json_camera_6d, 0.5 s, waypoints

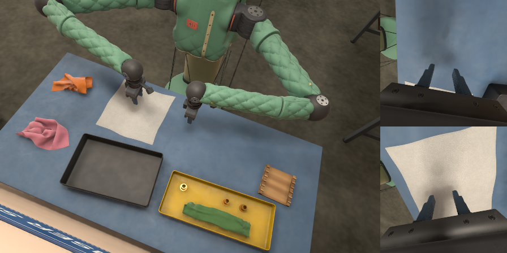R -255 -139 1162, -9 45 89, -34 83 -45, 44. L 7 -46 1143, -9 45 89, -33 83 -45, 44. Base. Camera 1089, 9 -44 -89
{"right": {"position": [-0.255, -0.139, 1.162], "rotation": [0.937, 0.341, -0.079, -0.338, 0.826, -0.451], "gripper": 0.044}, "left": {"position": [0.007, -0.046, 1.143], "rotation": [0.939, 0.336, -0.076, -0.333, 0.828, -0.451], "gripper": 0.044}, "base": [0.000, 0.000, 0.000]}

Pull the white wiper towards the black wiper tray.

{"right": {"position": [-0.255, -0.139, 1.162], "rotation": [0.937, 0.341, -0.077, -0.338, 0.826, -0.450], "gripper": 0.044}, "left": {"position": [0.007, -0.046, 1.143], "rotation": [0.939, 0.335, -0.077, -0.333, 0.828, -0.451], "gripper": 0.044}, "base": [0.014, -0.110, -0.001]}
